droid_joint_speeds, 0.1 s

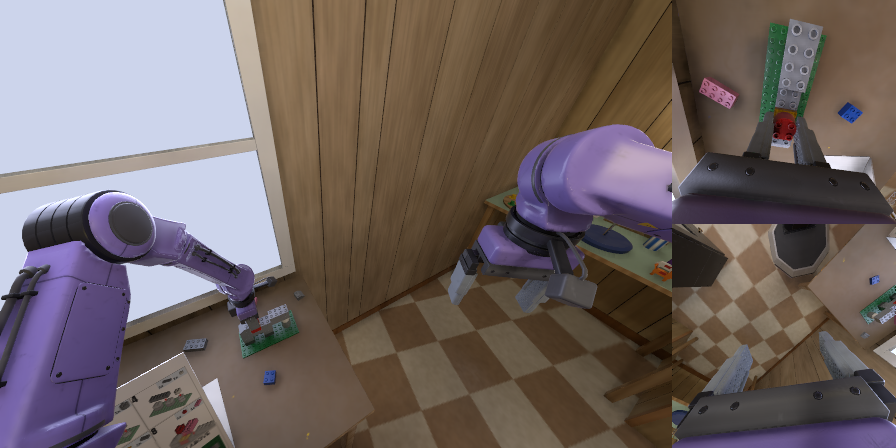R joints 153 54 60 118 -10 -118 96, 373 -201 489, 0 0 -100, 0 100 0, 94. L joints 125 19 1 102 -22 -27 143, 474 324 109, 1 1 -100, -83 -56 -1, 30. Torso joints 825. Base. Camera 136 12 794, 78 10 -61, 13 -99 0

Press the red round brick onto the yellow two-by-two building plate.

[-0.02, -0.03, 0.00, -0.03, -0.01, 0.01, -0.01, 0.00, -0.06, 0.00, 0.00, -0.02, -0.01, 0.04, -0.02, 0.79, 0.000, 0.000, 0.000, 0.00]
